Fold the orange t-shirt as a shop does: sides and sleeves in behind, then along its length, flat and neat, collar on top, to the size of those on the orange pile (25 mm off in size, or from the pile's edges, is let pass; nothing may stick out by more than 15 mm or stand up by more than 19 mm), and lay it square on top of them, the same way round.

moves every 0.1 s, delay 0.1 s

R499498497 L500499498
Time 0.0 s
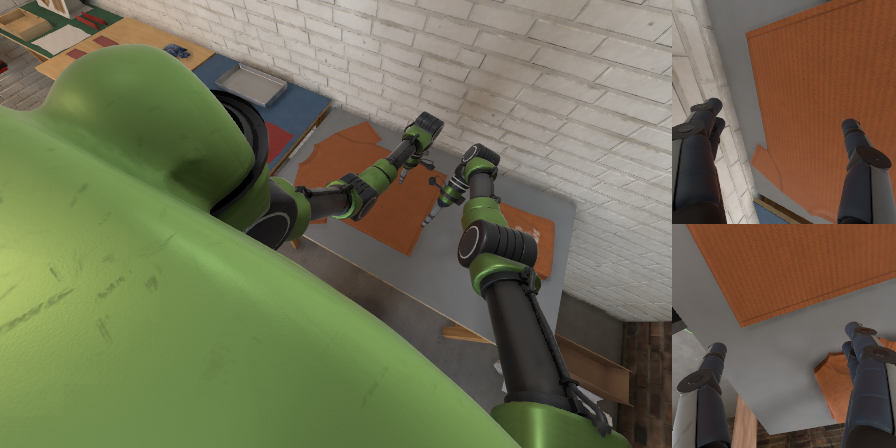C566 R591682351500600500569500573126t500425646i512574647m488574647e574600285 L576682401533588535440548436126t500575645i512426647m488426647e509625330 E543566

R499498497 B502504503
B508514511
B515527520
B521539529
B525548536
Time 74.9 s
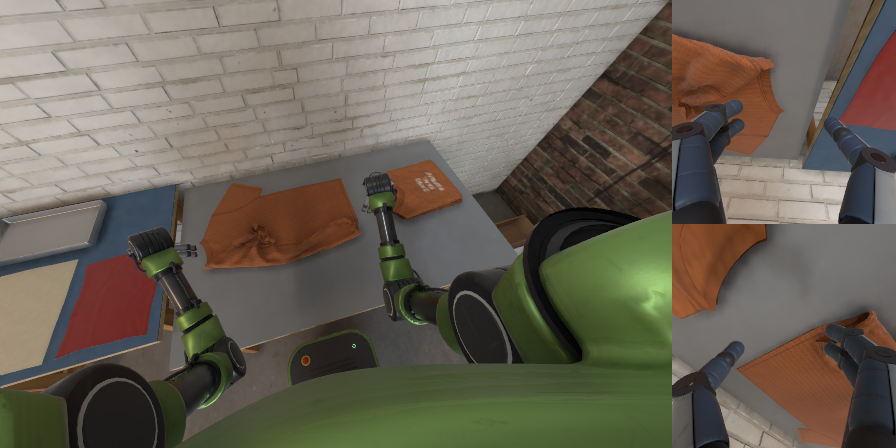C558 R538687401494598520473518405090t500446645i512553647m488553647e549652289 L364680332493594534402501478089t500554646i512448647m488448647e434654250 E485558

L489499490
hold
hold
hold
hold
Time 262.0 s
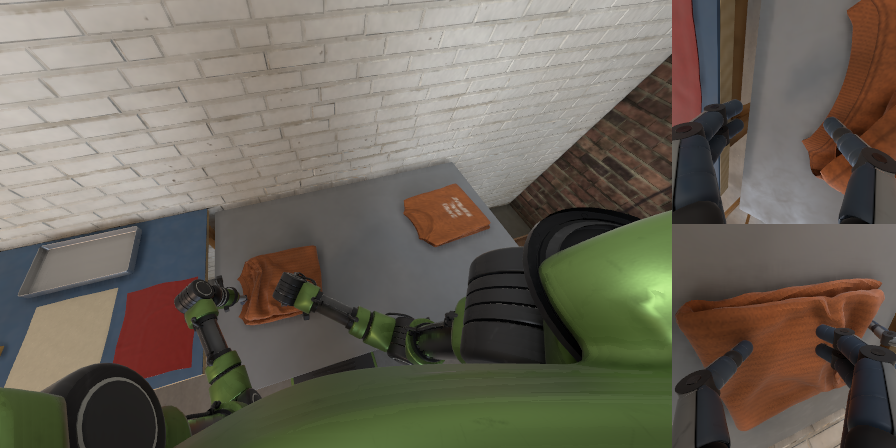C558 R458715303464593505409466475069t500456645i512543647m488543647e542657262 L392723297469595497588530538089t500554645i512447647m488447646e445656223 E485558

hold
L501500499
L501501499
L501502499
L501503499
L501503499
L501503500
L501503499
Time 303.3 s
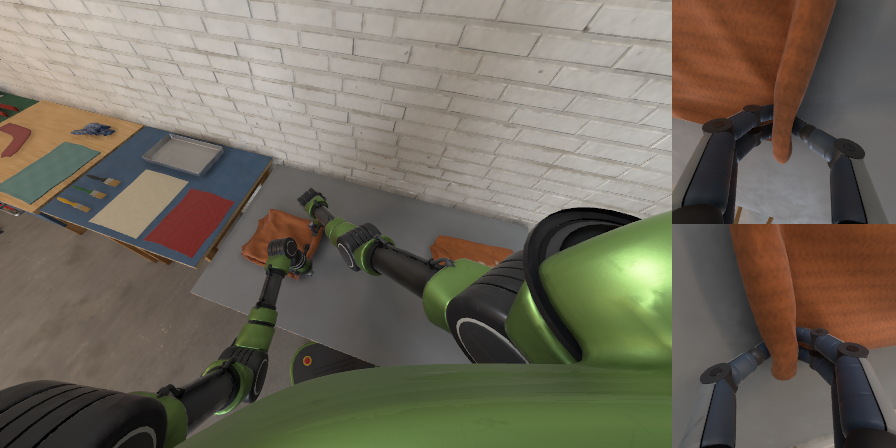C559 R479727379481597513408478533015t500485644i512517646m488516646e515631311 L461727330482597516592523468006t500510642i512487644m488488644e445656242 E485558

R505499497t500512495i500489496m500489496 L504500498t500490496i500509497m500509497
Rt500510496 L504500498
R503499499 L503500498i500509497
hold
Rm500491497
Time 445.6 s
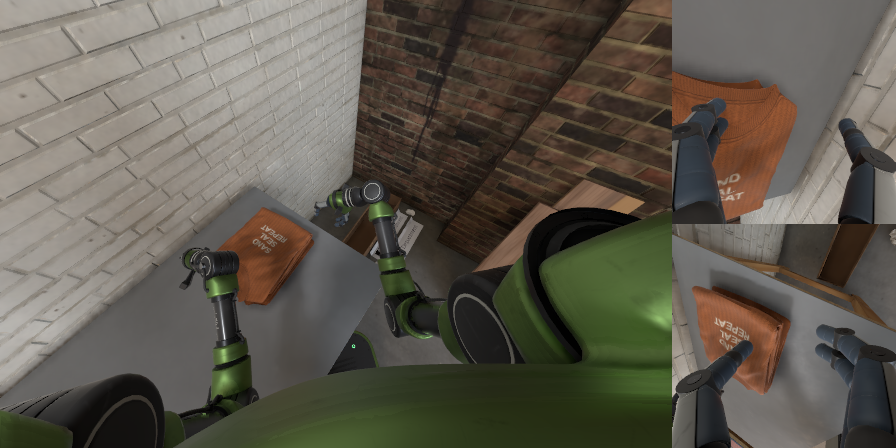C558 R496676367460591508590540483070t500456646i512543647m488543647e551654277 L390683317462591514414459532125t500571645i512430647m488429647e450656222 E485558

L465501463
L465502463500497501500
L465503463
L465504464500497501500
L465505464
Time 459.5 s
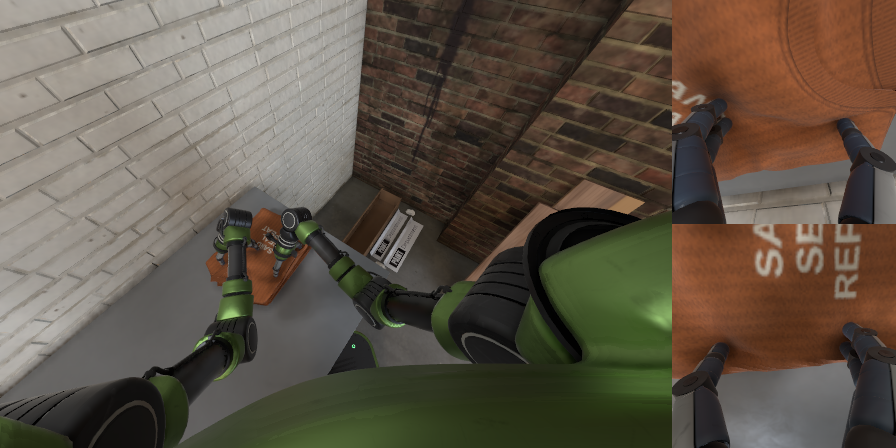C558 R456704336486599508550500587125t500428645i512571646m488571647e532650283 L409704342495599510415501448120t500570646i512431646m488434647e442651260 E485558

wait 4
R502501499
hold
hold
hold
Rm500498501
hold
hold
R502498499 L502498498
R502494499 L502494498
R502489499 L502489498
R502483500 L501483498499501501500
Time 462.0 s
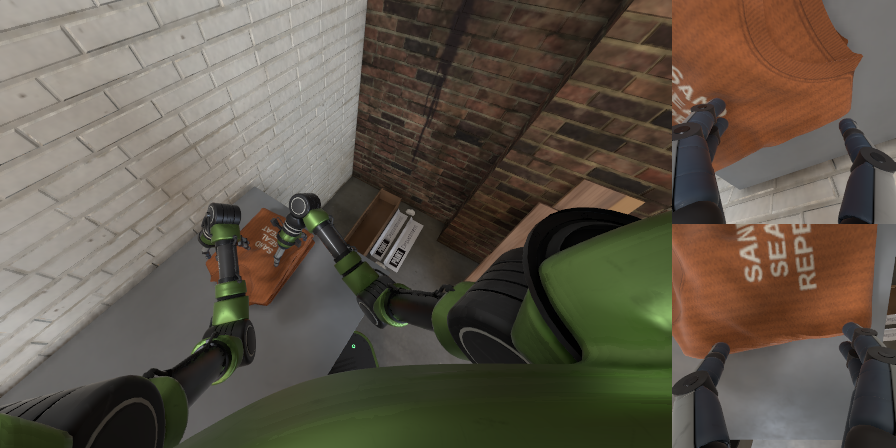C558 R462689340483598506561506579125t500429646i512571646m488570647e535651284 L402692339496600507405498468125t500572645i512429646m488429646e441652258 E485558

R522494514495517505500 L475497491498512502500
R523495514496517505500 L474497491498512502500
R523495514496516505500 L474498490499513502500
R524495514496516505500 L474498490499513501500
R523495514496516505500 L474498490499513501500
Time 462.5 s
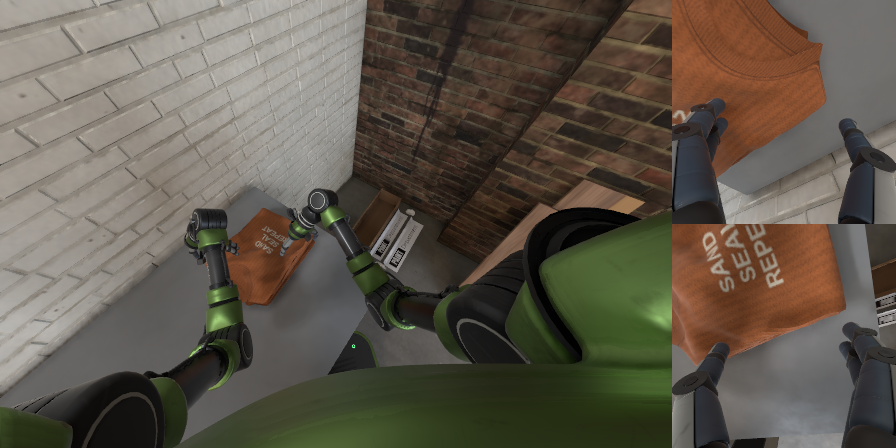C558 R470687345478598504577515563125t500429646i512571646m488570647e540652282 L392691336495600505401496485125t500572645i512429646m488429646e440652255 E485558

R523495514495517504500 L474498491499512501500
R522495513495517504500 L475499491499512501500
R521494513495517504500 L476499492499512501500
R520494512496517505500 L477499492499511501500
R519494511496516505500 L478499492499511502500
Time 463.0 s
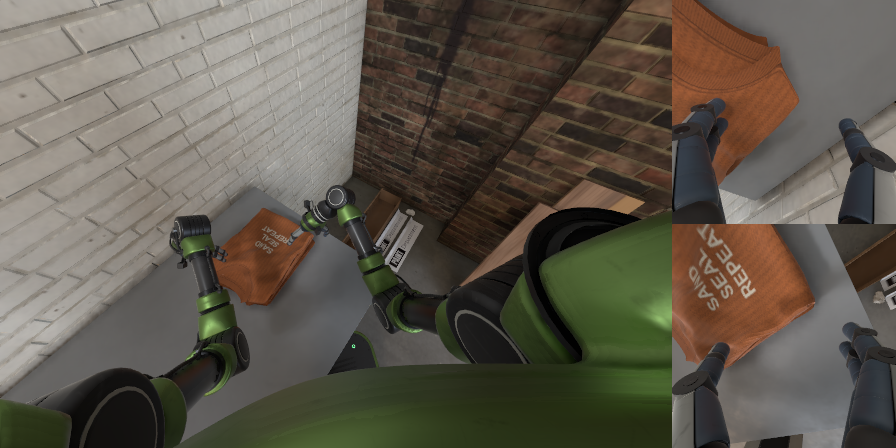C558 R479685351473596503587523543125t500429646i512571646m488570647e544653280 L382690333495600505400495502125t500572645i512429646m488429646e438653253 E485558

R519494511496516505500 L478500492499510502500
R519494511496516504500 L479501492499511502500
R519494511495517504500 L479501492498510501500
R519494511495517504500 L479502492498511501500
R519494511495517505500 L479502492499510501500
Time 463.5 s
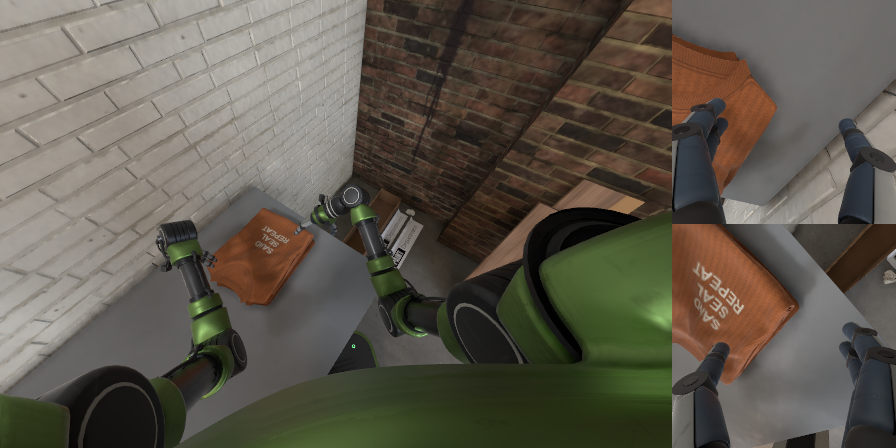C558 R486682356468595504593531521125t500429646i512571646m488570647e548654278 L373691330494600503402494517125t500572645i512429646m488429646e436653251 E485558

R518493511496516505500 L479502492499510501500
R518493511496517505500 L479502492499510501500
R518494510496516504500 L480502492499510501500
R517495509496515504500 L481503493499510501500
R515495508496514504500 L483503494499509501500
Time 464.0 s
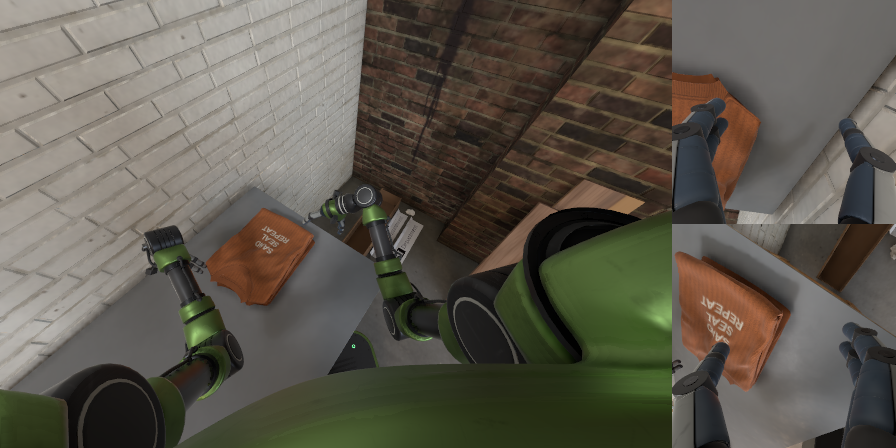C558 R493680361463593505593537498125t500429646i512571646m488570647e550655276 L365692327494600502405494530125t500572645i512429646m488429646e434653251 E485558

R512496507497511503500 L487502495499507501500
R509496505498509502500 L490501496500505501500
hold
hold
L499500498500501500500
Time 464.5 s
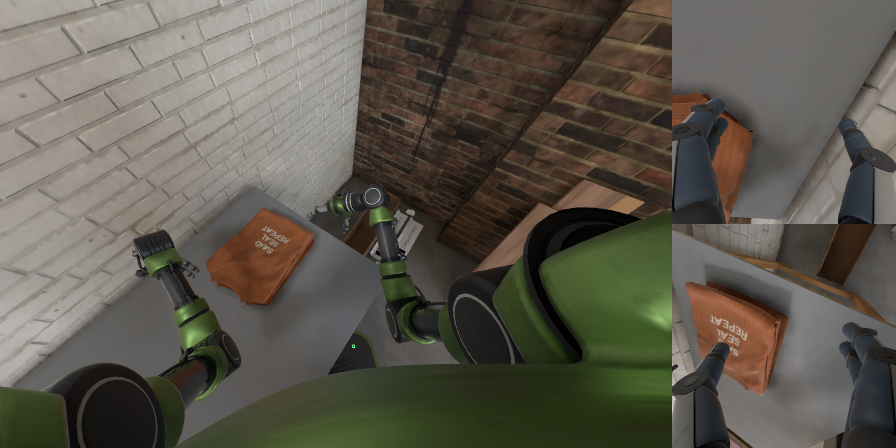C558 R497679364460591507590541483125t500429646i512571646m488570647e552655274 L360693326493600502408493539125t500572645i512429646m488429646e432653250 E485558

hold
R501500499 L500499499
hold
hold
L501499499
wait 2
R501499499
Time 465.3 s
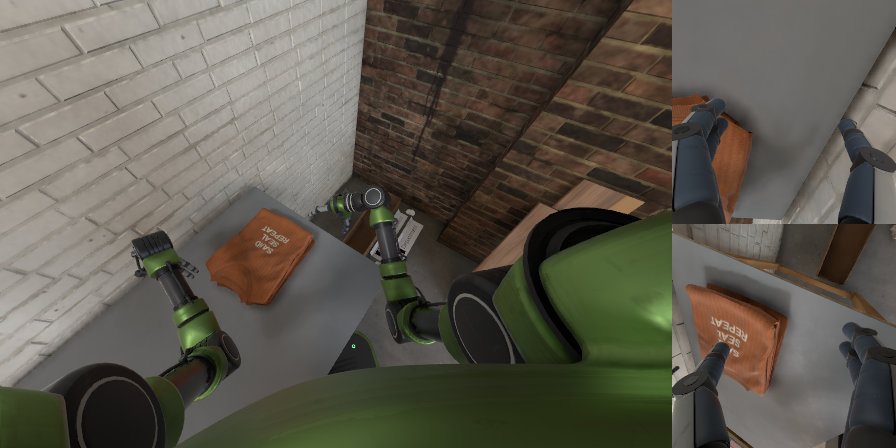C558 R497679364460591508590541482125t500429646i512571646m488570647e552655274 L359693326493600502409493540125t500572645i512429646m488429646e432653250 E485558

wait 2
L501499500500500499500t500491500i500509500m500509500
L502498500499500498500t500488500i500512500m500513500
R501500499 L503497501498500497500t500488500i500512500m500512500
L504496502498500495500t500489500i500512500m500512500
L504496503497500494500t500488500i500512500m500512500
L505496504497500492500t500488500i500512500m500512500
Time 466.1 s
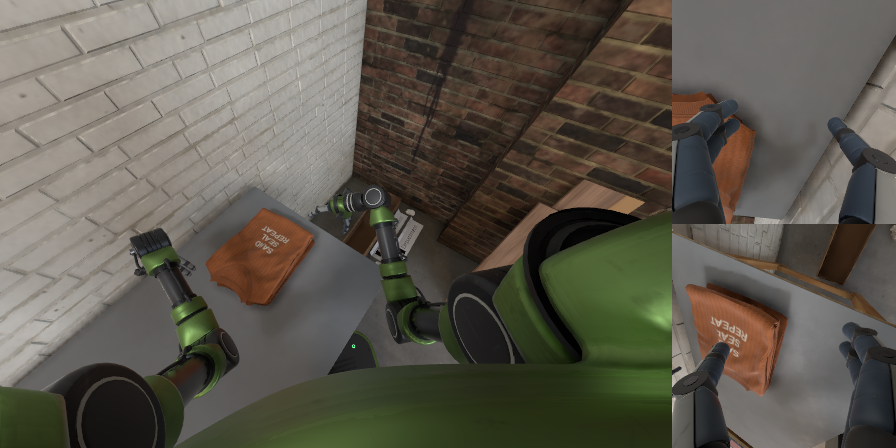C558 R497679364460591508590541482125t500429646i512571646m488570647e552655274 L360692326497600500408497540095t500557646i512445647m488445647e431652252 E485558

L505496505497500492500t500489500i500512500m500512500
L506496505497501491500t500489500i500512500m500512500
L507496505496501491500t500488500i500512500m500512500
L507496505496501491500t500488500i500512500m500512500
L507497505496500492500t500499500i500501500m500501500
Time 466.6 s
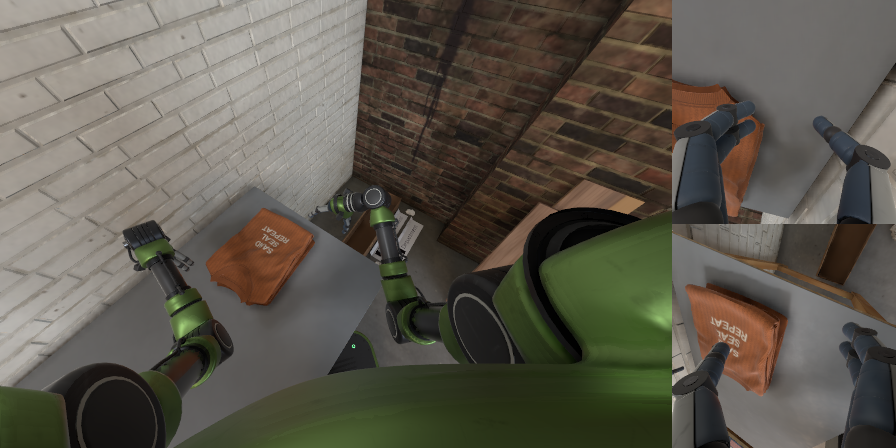C558 R497679364460591508590541482125t500429646i512571646m488570647e552655274 L363691328508600495409509540060t500539646i512462647m488462647e427650256 E485558

L507498506496500492500t500496499i500504499m500504499
L508498506496500492500t500496500i500503500m500503500
L508498506497500491500t500497500i500502500m500502500
L508499506497500491500t500494499i500504500m500504500
L508499506497500491500t500498500
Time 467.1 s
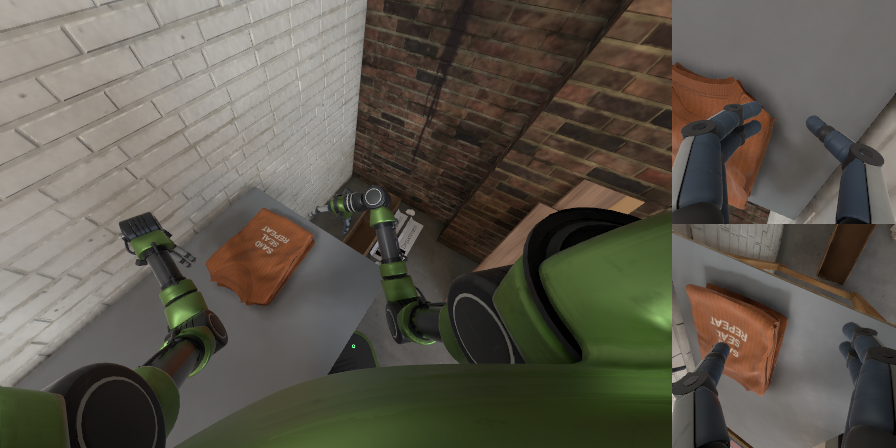C558 R497679364460591508590541482125t500429646i512571646m488570647e552655273 L366691331519598490411522540049t500533646i512467646m488468646e423648261 E485558

L508499506496500491500t500497500i500502500m500502500
L509499507496501492500t500500501i500501500
L509499507496501492500
L509499508497501492500
L510500509497500491500
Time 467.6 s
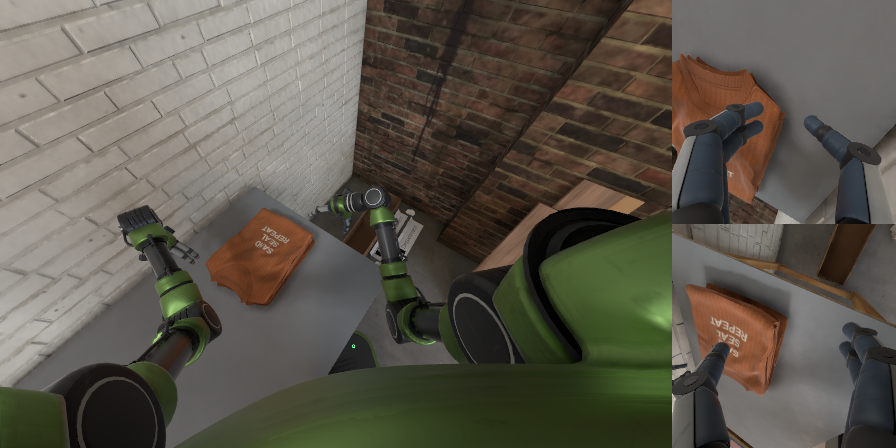C558 R497679364460591508590541482125t500429646i512571646m488570647e552655273 L369691333530594485414534539044t500531646i512470646m488470646e420644266 E485558

L511501510497500491500
L512502511496500491500
L513503511496500492500
L513504511496500492500
L513505511496500492500
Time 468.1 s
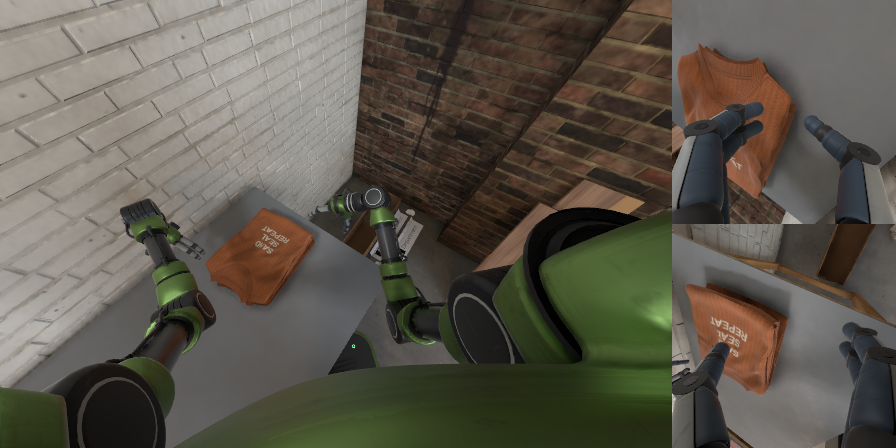C558 R497679364460591508590541482125t500429646i512571646m488570647e552655273 L373692337541589480419546537045t500531646i512470646m488470646e416640272 E485558

L512506510497500491500
L511507509497500491500
L510508506497501491500
L509508503497501492500
L508509500
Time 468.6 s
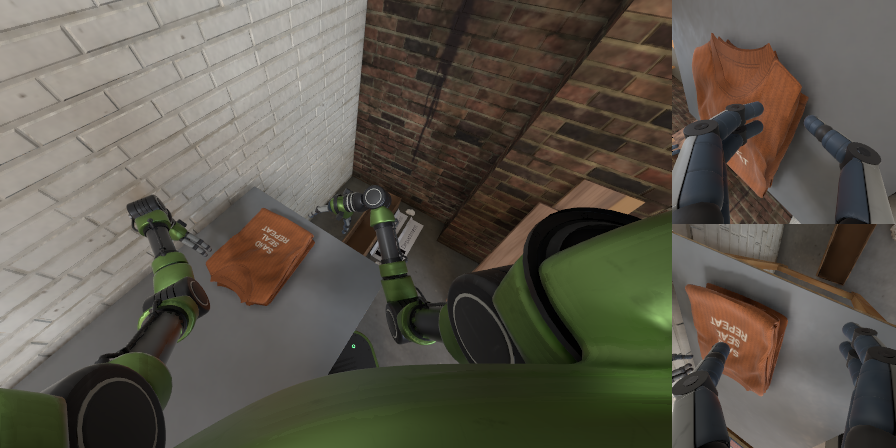C558 R497679363460591508590541482125t500429646i512571646m488570647e552655273 L378695341551582476426557535045t500531646i512470646m488470646e413635278 E485558

L507510498499500497500
L507512497
L507513496
L506511496
L505509497
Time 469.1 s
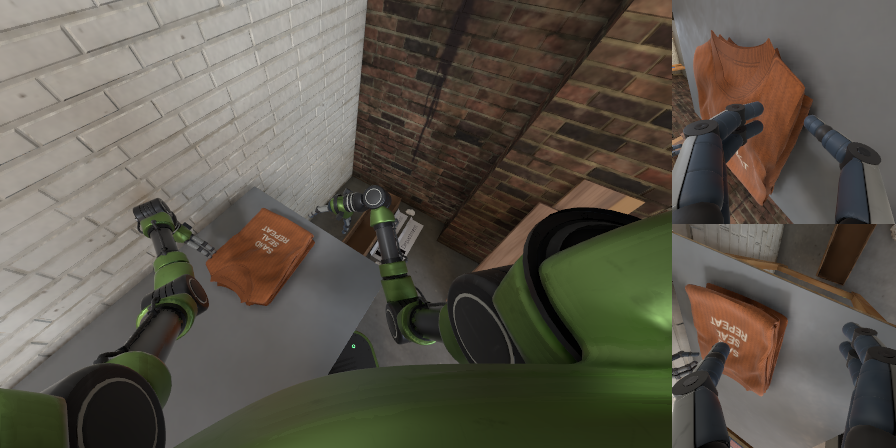C558 R497679363460591508590541482125t500429646i512571646m488570647e552655273 L380699341555580474428560534045t500531646i512470646m488470646e413634279 E485558

hold
hold
L501500499
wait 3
L501500498
L502501498
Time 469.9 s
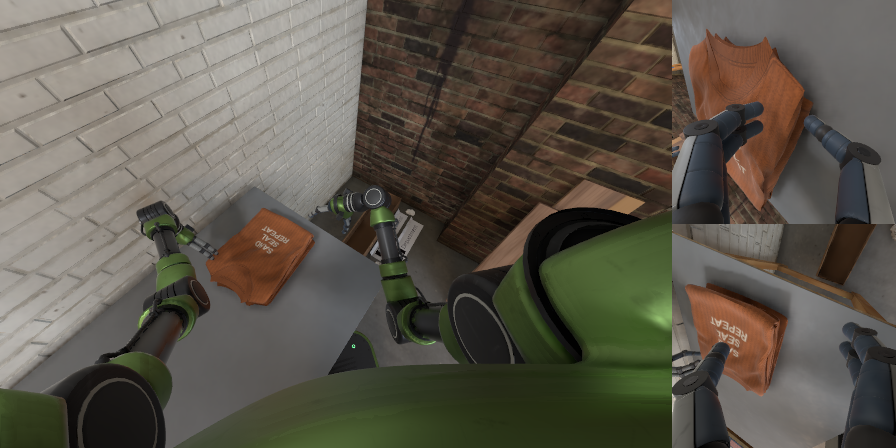C558 R497679363460591508590541482125t500429646i512571646m488570647e552655273 L381701340555580475428560534045t500531646i512470646m488470646e413635278 E485558

L504502497
L505503496
L506503495
L507503495
L507501495
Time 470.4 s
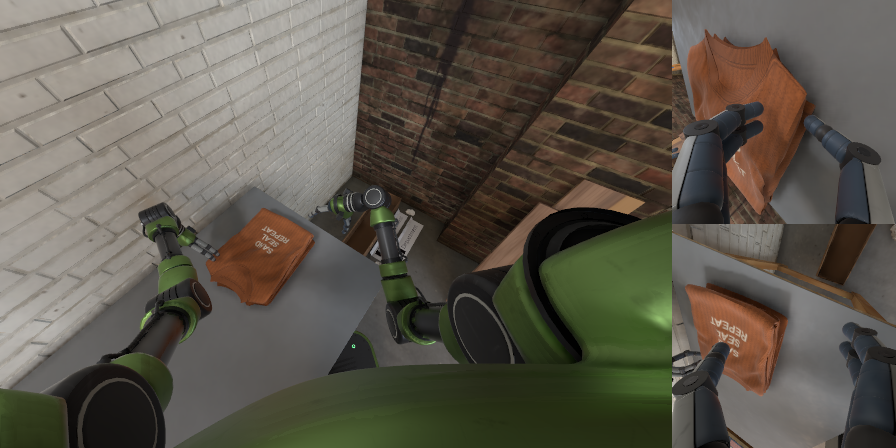C558 R497679363460591508590541482125t500429646i512571646m488570647e552655273 L382703339554580475428560534045t500531646i512470646m488470646e414636277 E485558

L507500495
L507499495
L508499495
L508499495
L508498495
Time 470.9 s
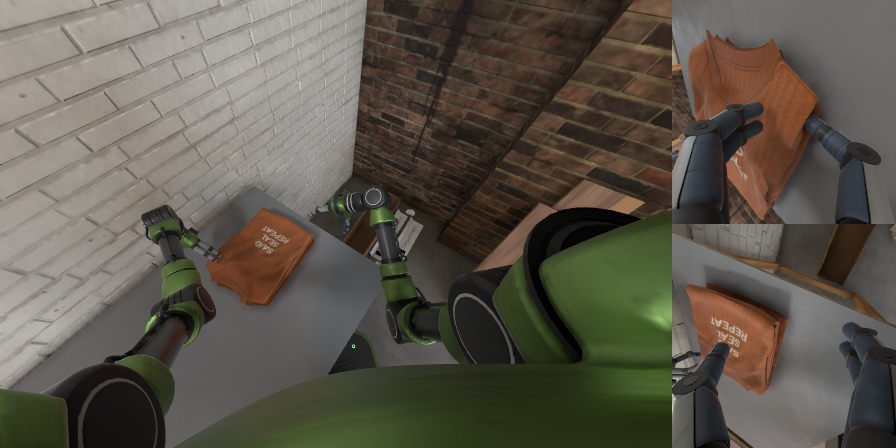C558 R497679363460591508590541482125t500429646i512571646m488570647e552655273 L385703337554580475428560534045t500531646i512470646m488470646e416638275 E485558

L507497495
L507496495
L507496495
L507495495
L507495496
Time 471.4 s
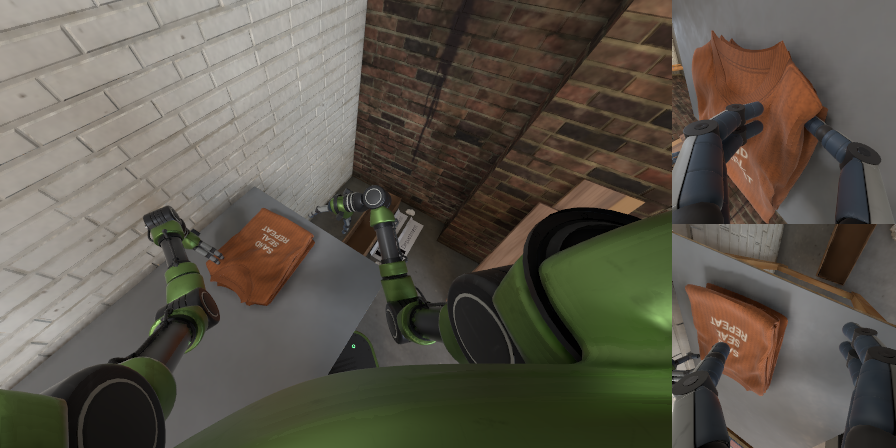C558 R497679363460591508590541482125t500429646i512571646m488570647e552655273 L388702336554580475428560534045t500531646i512470646m488470646e418641273 E485558

L507495496
L507496495
L507496495
L507497495t500499499
L507497495
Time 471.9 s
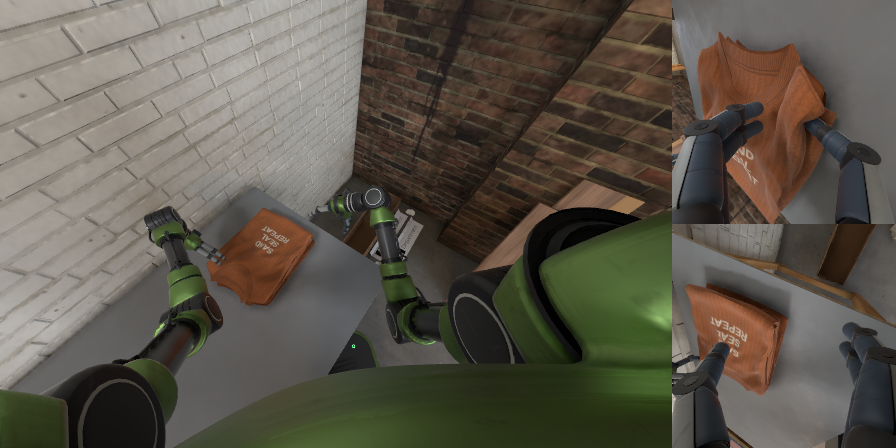C558 R497679363460591508590541482125t500429646i512571646m488570647e552655273 L390701334554580475428560534045t500531646i512470646m488470646e420642271 E485558

L508498495
L508498495
L507498495
L506498496
L505499497
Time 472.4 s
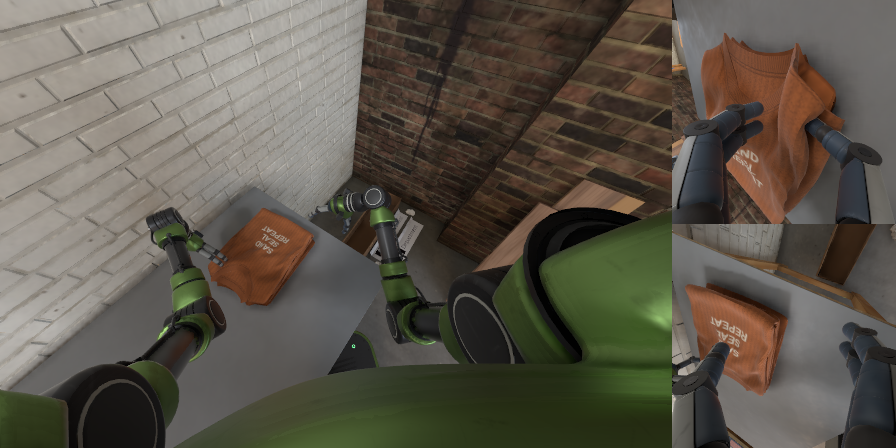C558 R497679363460591508590541482125t500429646i512571646m488570647e552655273 L392700333554580475428560534044t500531645i512470646m488470646e422644269 E485558

hold
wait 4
L501500498
hold
L501501499
L500501499t500501500
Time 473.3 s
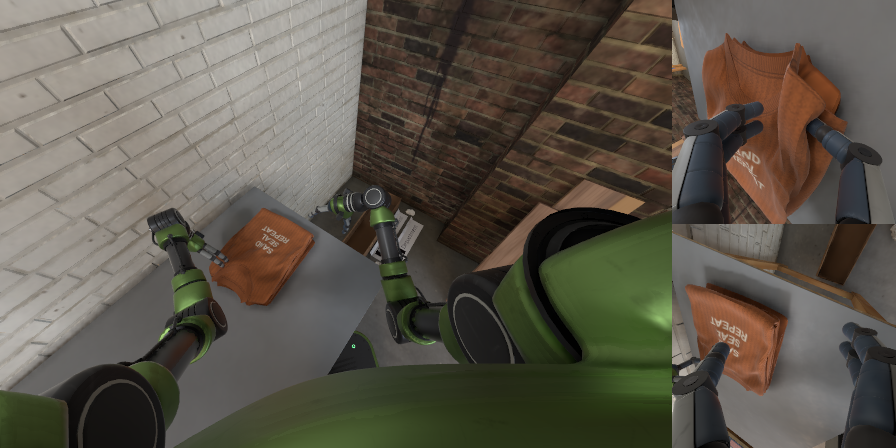C558 R497679364460591508590541482125t500429646i512571646m488570647e552655273 L393700332555580475428560534044t500531645i512470646m488470646e423645268 E485558

hold
L500501499
Lt500501501
L501500499
Lt500501501
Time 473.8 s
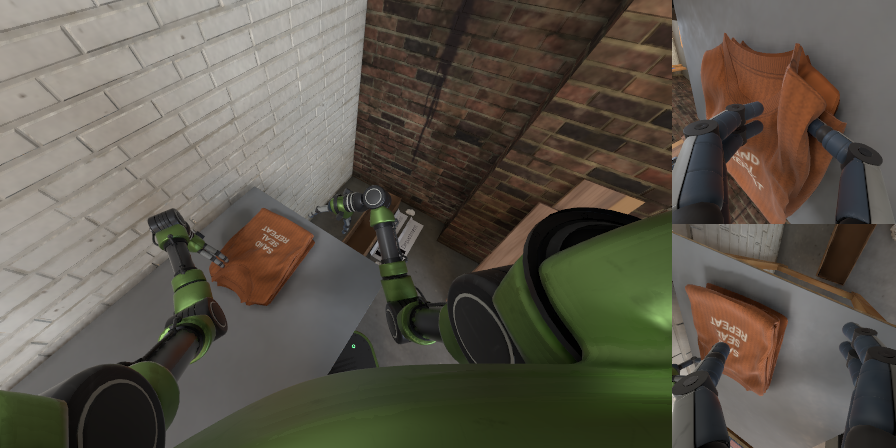C558 R497679363460591508590541482125t500429646i512571646m488570647e552655273 L393701332554580475428560534044t500531646i512470646m488470646e423645268 E485558

hold
L501500499
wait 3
L502500498t500502500
L503500497
L505500497
L506500496
L506500496499500500500
L506500496
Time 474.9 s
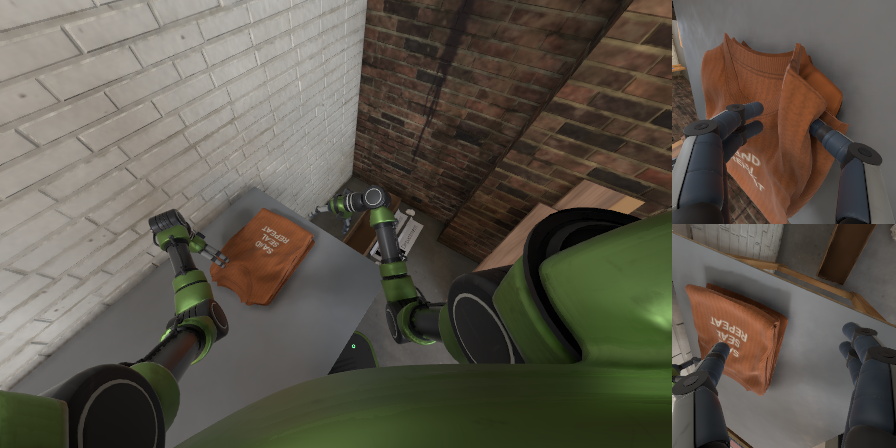C558 R497679364460591508590541482125t500429646i512571646m488570647e552655273 L394701332554580475428560534045t500531645i512470646m488470646e424645267 E485558

L506500496
L506500496
L506500496
L506500496
L506500496
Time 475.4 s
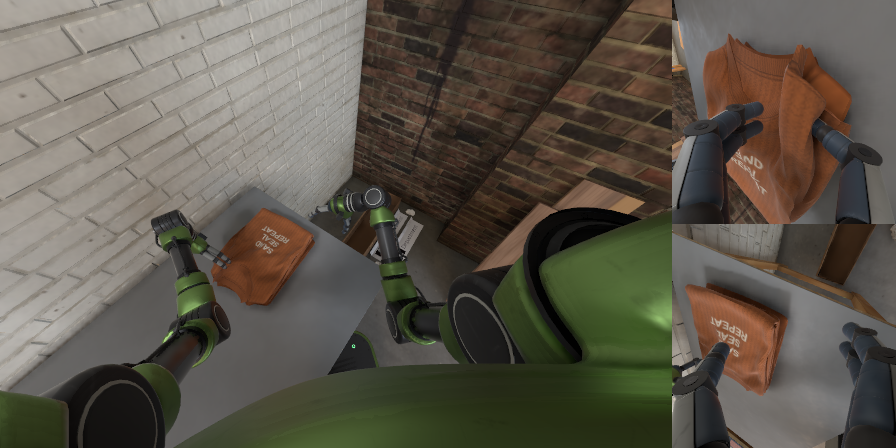C558 R497679364460591508590541482125t500429646i512571646m488570647e552655273 L396701331554580474428560534045t500532645i512470646m488470646e425646266 E485558

L505500496
L504500497t500500501
hold
hold
hold
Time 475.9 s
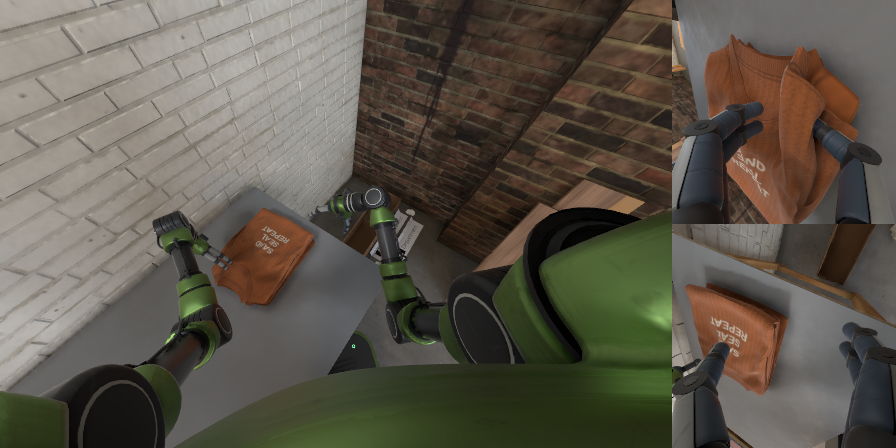C558 R497679364460591508590541482125t500429646i512571646m488570647e552655273 L397701330554580474427560534045t500531646i512470646m488470646e426647265 E485558

hold
Lt500500499
L502500498
L503500498
L504500497
L505499497
L505499497
L505499497
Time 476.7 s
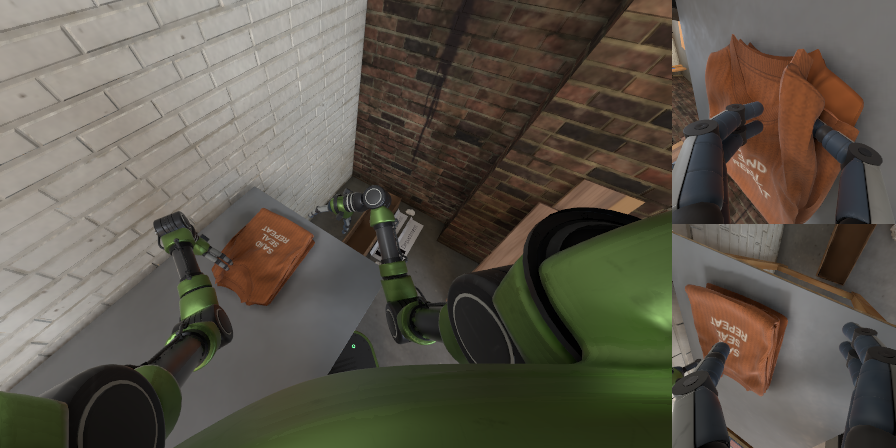C558 R497679364460591508590541482125t500429646i512571646m488570647e552655273 L398701329554580474428560534044t500531645i512470646m488470646e426647264 E485558

L504500497
hold
hold
Lt500501501
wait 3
L501499499
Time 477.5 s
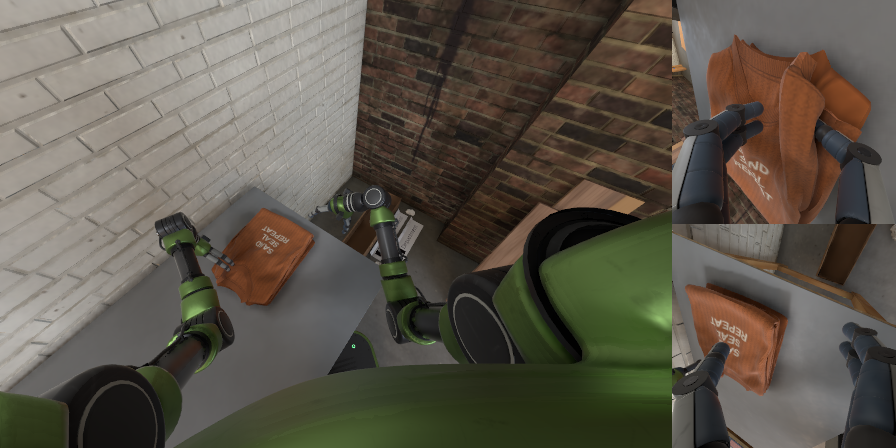C558 R497679364460591508590541482125t500429646i512571646m488570647e552655273 L399701329554580474428560534044t500531646i512470646m488470646e427648263 E485558

L501497499
L501495499
L500494500
L499494500501500500500
L498494501
L496496501t500499499
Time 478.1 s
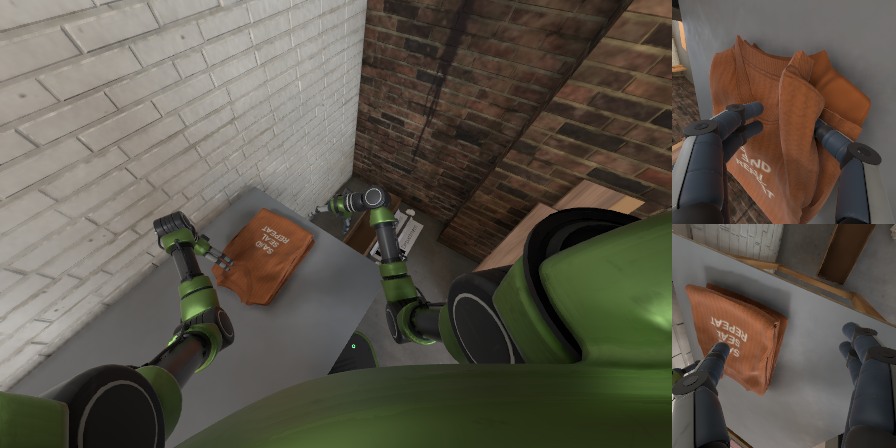C558 R497679364460591508590541482125t500429646i512571646m488570647e552655273 L399699329554580474428560534045t500532646i512470646m488470646e427648264 E485558

L495497502
L494498503
L493498504
L493498504
L493498504
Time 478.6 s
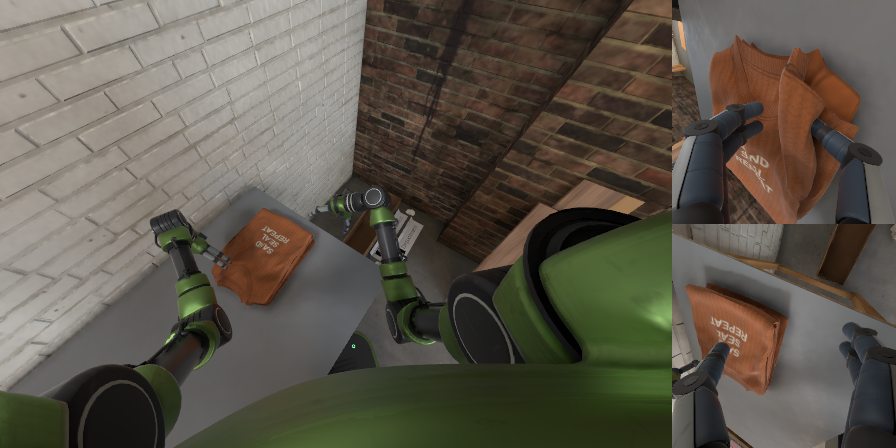C558 R497679364460591508590541482125t500429646i512571646m488570647e552655273 L397698330554580475428560534044t500531645i512470646m488470646e426647265 E485558

L493498504
L493499504
L493500503
L493499503
L493499503
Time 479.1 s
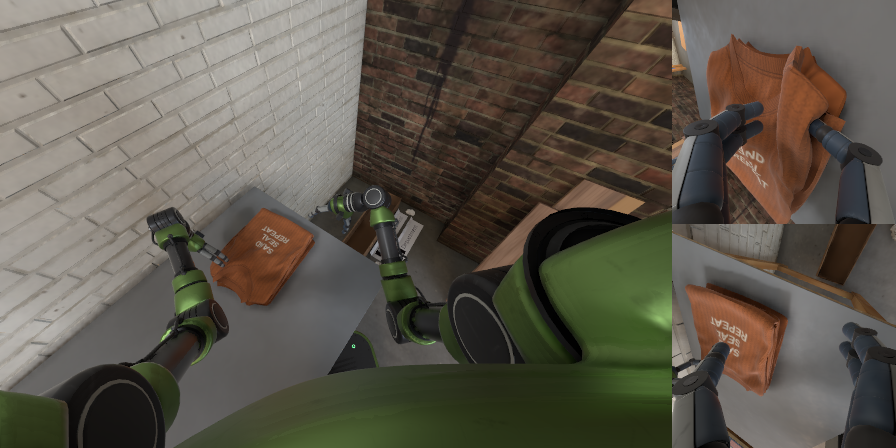C558 R497679364460591508590541482125t500429646i512571646m488570647e552655273 L394698332554580475428560534044t500531645i512470646m488470646e424645267 E485558

L493499504
L494500503
L495500503
L496500502
L497499502
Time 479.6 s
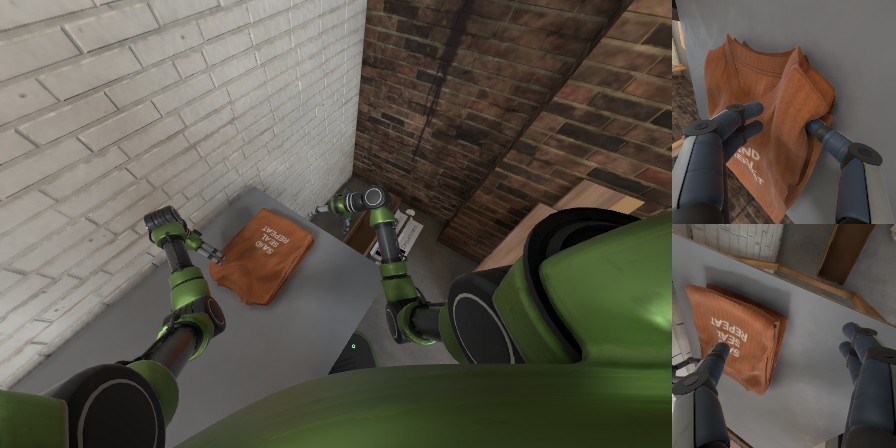C558 R497679363460591508590541482125t500429646i512571646m488570647e552655273 L391699334554580475428560534044t500531645i512470646m488470646e422644269 E485558

hold
hold
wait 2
L499499500
L497500501
L495500502
